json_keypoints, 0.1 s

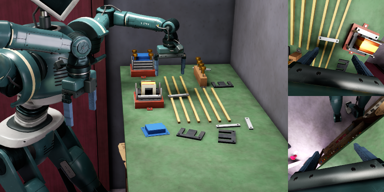R 291 -198 1051, 0 0 -100, 0 100 0, 110. L 249 565 923, 0 0 -100, -80 -60 0, 107. Base. Camera 986 -1203 1623, -40 83 -39, 90 44 0
{"right": {"points": [291.1, -198.0, 1171.3, 291.3, -262.8, 1051.2, 291.4, -132.8, 1051.4]}, "left": {"points": [248.9, 565.6, 1043.1, 198.3, 527.5, 923.1, 299.8, 603.4, 923.0]}, "base": [0.0, 0.0, 0.000]}

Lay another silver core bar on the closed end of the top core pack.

{"right": {"points": [291.1, -197.8, 1171.5, 291.2, -262.6, 1051.4, 291.3, -132.6, 1051.6]}, "left": {"points": [277.3, 577.1, 1019.6, 228.9, 537.6, 899.1, 327.3, 617.6, 900.1]}, "base": [-0.1, 0.1, 0.000]}
